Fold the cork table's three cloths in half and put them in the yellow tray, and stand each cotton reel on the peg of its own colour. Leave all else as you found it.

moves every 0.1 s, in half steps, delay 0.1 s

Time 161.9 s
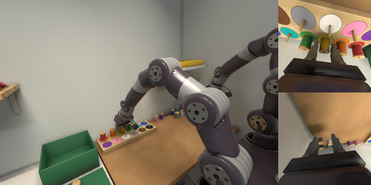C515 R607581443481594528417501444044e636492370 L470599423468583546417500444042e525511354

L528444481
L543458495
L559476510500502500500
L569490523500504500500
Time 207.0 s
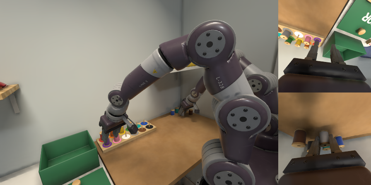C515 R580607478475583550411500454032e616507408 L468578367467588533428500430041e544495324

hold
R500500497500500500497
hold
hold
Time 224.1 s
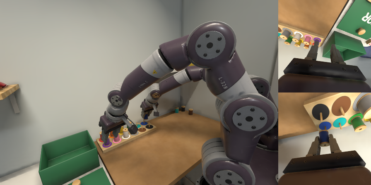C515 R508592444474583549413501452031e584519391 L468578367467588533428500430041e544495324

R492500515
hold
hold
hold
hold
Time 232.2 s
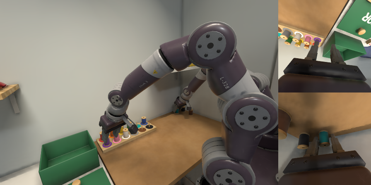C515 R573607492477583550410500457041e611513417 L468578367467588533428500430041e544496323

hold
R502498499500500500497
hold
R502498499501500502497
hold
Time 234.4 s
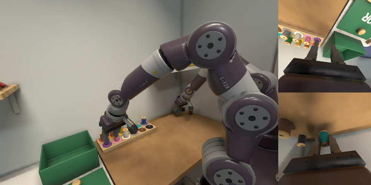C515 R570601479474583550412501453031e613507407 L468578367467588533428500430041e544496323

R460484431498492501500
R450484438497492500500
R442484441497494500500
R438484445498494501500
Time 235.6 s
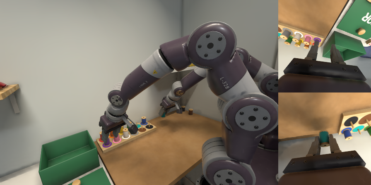C515 R536591444469583546418501442031e605506388 L468578367467588533428500430041e544496323

R429494466
R427496470
R429498471
R429498471
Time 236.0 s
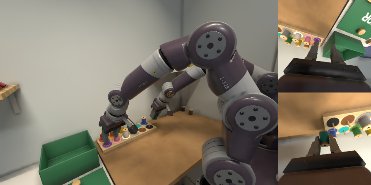C515 R521590436468583545419501441031e596510387 L468578367467588533428500430041e544496323

R429496471
R432498482
R436502499
R446508520
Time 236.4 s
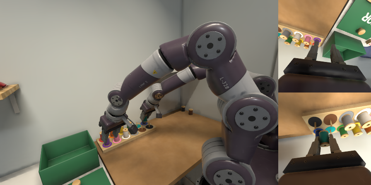C515 R505590431468584545419501441031e585516386 L468578367467588533428500430041e544496323

R459510535
R470508536
R479504528
R493500516
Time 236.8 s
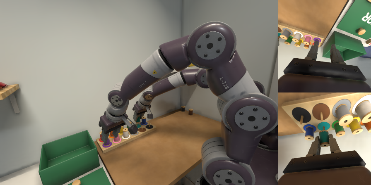C515 R495592436468584545419501441031e577524390 L468578367467588533428500430041e544496323

R501498507
hold
R503498500501500502500
hold
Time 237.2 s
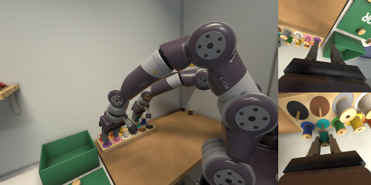C515 R494593438468583545419500441031e575526391 L468578367467588533428500430041e544496323

hold
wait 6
R503500497
R503502497
R503504497
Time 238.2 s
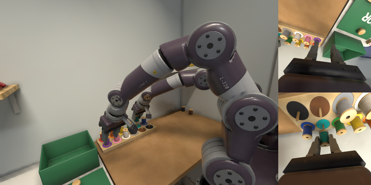C515 R494593438467583545419500441031e576526391 L468578367467588533428500430041e544496323

R502506499
R502508499
R503510500
R503514500
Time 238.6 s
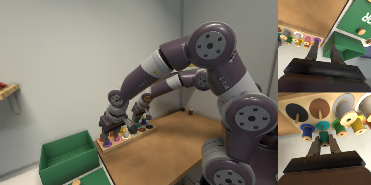C515 R494595438467583545419500441031e575526391 L468578367467588533428500430041e544496323

R503516500
R503518500
R503518500
R503516500
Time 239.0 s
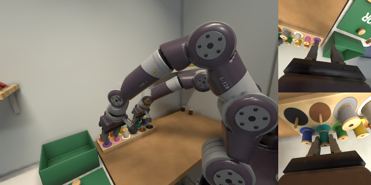C515 R494599438467583545419500441031e575528391 L468578367467588533428500430041e544496323

R503512500
R503506500
R503502500
hold
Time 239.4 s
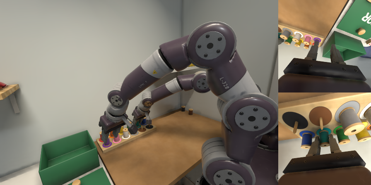C515 R494601438467583545419500441031e574529391 L468578367467588533428500430041e544496323

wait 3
R503498500500500500510
hold
R502498499
hold
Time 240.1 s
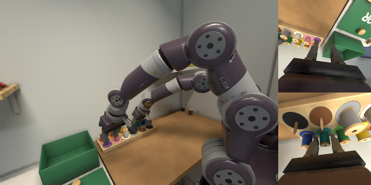C515 R494602438467583545419500441041e574529391 L468578367467588533428500430041e544496323

hold
hold
R508482494
R515464484
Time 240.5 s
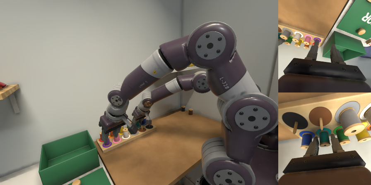C515 R494601438467583545419500441041e574529391 L468578367467588533428500430041e544496323

R526448478
R536446477
R552460487
R568478500500502500500
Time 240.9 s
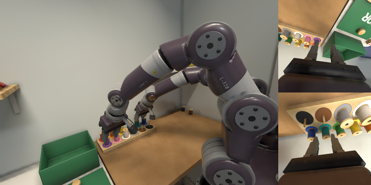C515 R500591433467583545420500441041e580521388 L468578367467588533428500430041e544496323

R579492509499504498500
R584498513499504498500
R587502513
R587502513500504497500
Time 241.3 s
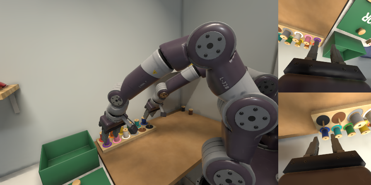C515 R516590435467583546418500442041e591513387 L468578367467588533428500430041e544496324

R587502516500506497500
R585502520499508498500
R584502528500512500500
R582504535500514500500
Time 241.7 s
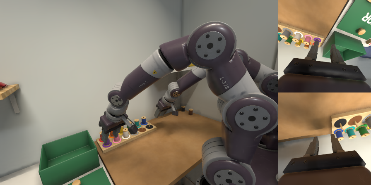C515 R533591439469583547416500445041e602507386 L468578367467588533428500430041e544496324

R582506535499516498500
R581506536500518497500
R581504536502518499500
R582504538500518500500
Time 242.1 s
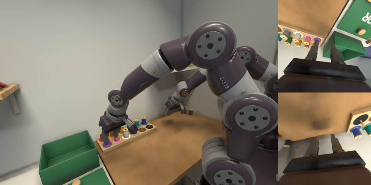C515 R549592447475583550411500455041e611505386 L468578367467588533428500430041e544496324

R582504538500518500500
R581506536500516497500e519488507 Le500502500
R581504536500516497500e516484510 Le500504500
R581506536500518500500
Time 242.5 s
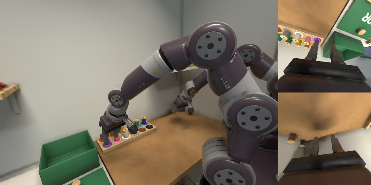C515 R566593455481583553406500465041e617503387 L468578367467588534428500430041e544496323

R579506538500518500500
R579506538502518499500
R579508540502516499500
R576512540502516499500
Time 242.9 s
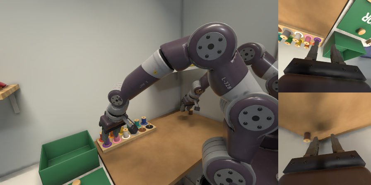C515 R582595462487583554403500477041e621502388 L468578367467588533428500430041e544496323

R571516540500516497500
R561516538500514497500
R547512528500510500500
R534508521500508500500
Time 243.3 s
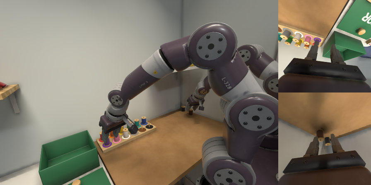C515 R595598470493583555401500487041e623504392 L468578367467588533428500430041e544496323

R520502512
hold
hold
hold
hold
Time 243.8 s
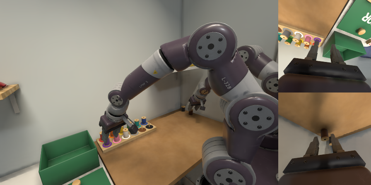C515 R599599473494583555401500489041e624504394 L468578367467588533428500430041e544496323

R501504504e496498508 Le500502500
R501508507e496504514
R500514513e493508516
R500516516e494514518
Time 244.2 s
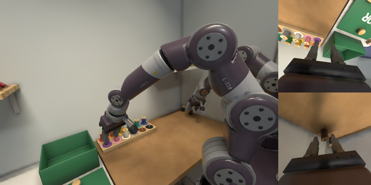C515 R599600474494583555401501489041e623504396 L468578367467588533428500430041e544496323

R501520517e494516518
R501518517e494516518
R502516514e497516515 Le496488501
R500514513e498516513
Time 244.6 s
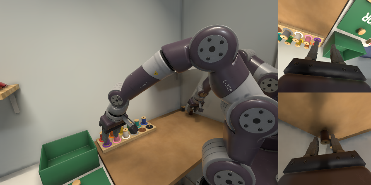C515 R599605478494583555401501489041e622508400 L468578367467588533428500430041e545497323

R501510510e498512510
R502508506e497510505
R503502503e500504503
Re501502502
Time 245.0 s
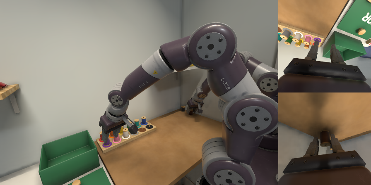C515 R599607480495583555401501489041e621510402 L468578367467588533428500430041e544496323

hold
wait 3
R499498498
hold
hold
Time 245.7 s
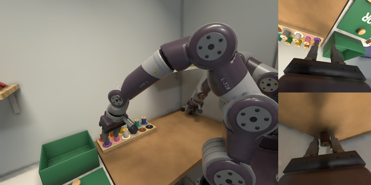C515 R598607480494583555401501489041e621510402 L468578367467588533428500430041e544496323

R502500499
hold
R502498499501500502497
hold
R502498499500500500497
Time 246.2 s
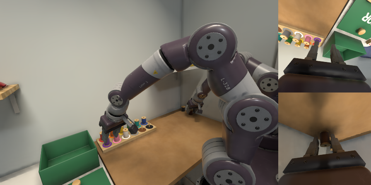C515 R598607480494583556401500489038e621511402 L468578367467588533428500430041e544496323

hold
R502500499500500500497
hold
R502498499500500500497
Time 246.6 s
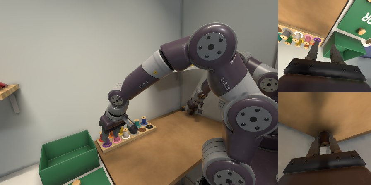C515 R598607480494583555401500489032e621511402 L468578367467588533428500430041e544496323

hold
hold
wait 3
R495486491
R484474482500496500500
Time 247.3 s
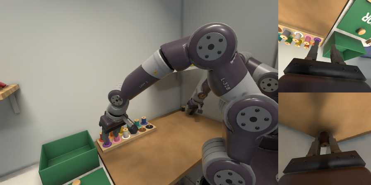C515 R598607479494583555401500489031e621511402 L468578367467588533428500430041e544496323

R468470469500492500500
R452472459500488500500
R443472454500486500500e489476475 Le500502500
R438474455500484500500
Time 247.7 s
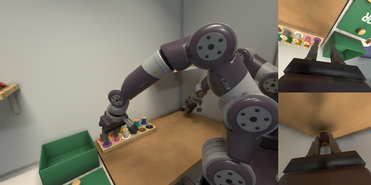C515 R591601473491583555401501483031e621507397 L468578367467588533428500430041e544496323

R437480457500484500500
R436484455500486500500
R433486455498486501500
R432486458498484501500e491498492 Le496492501
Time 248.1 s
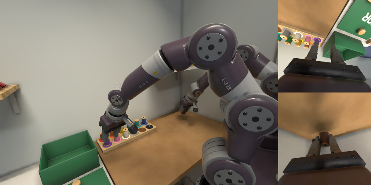C515 R577597463486583554404501473031e618503392 L468578367467588533428500430041e544496323

R431488459498484501500
R431488459498486501500
R432490458498486501500
R432488458500484500500
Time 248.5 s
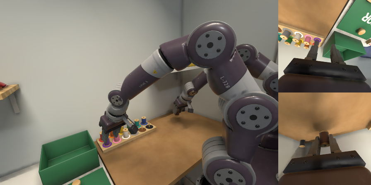C515 R563594455480583552407501463031e615503389 L468578367467588533428500430041e544495324

R432488458501484502500
R432488458498486501500
R432488458498486501500
R432488458498486501500
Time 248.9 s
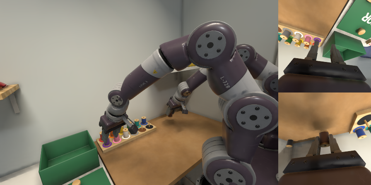C515 R548592446475583550411501454031e610503387 L468578367467588533428500430041e544495324

R431490459498486501500
R432492460501488502500
R432496460501490502500
R431496462498490501500
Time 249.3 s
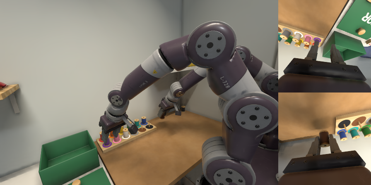C515 R534590437471583548416501446031e604504386 L468578367467588533428500430041e544495324

R431496465498492501500
R432498463498492501500
R432498463501492502500
R433498468501492502500
